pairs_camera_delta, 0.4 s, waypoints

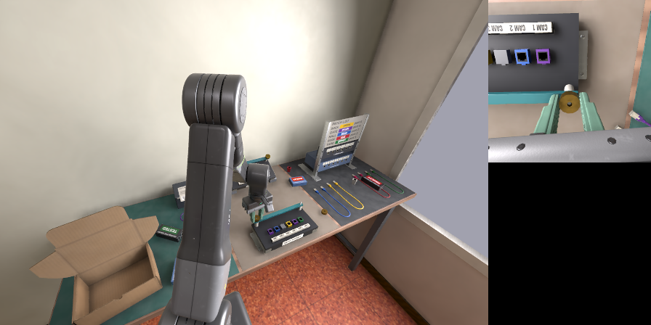R 51 227 806, 0 82 57, -89 26 -38, 27. Base. Camera 731, 0 -82 -57

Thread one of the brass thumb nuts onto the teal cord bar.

position x=+1 y=+1 z=+0 rotation rx=-0.1 ry=+41.5 rz=+28.8 grip=-26 | base forward=+0 left=+0 turn_left=+0.0
